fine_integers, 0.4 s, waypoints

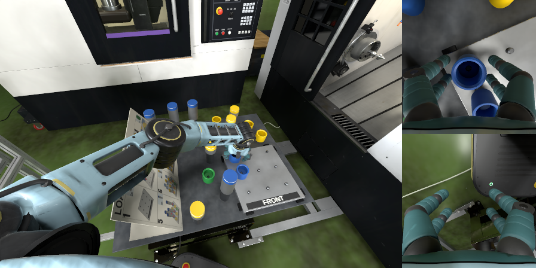R 87 -235 508, 0 0 -100, 0 100 0, 63, tips 19 -40 131, 19 40 131, -19 40 131, -19 -40 131. L 588 -6 866, 26 2 -96, 12 -99 1, 60, tips 19 38 130, 19 -37 130, -19 -39 131, -19 39 131. Base. Head 17 49. Camera 128 22 1507, 63 20 -75, 30 -96 0
8683,-23465,50826,0,-31391,-5,6319,1857,-3982,13087,1857,3957,13124,-1857,3957,13124,-1857,-3962,13123,58752,-563,86615,-31065,-1902,-4190,5955,1886,3830,13048,1857,-3744,13047,-1857,-3875,13102,-1857,3866,13113,0,0,0,3001,8500

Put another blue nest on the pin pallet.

8695,-23442,50832,0,-31394,-6,6324,1857,-3922,13117,1857,3960,13138,-1857,3961,13138,-1857,-3960,13138,59572,998,94283,-31017,-1895,-4355,6023,1886,3818,13148,1857,-3843,13148,-1857,-3785,13101,-1857,3868,13115,-4,-10,-3,2998,8501
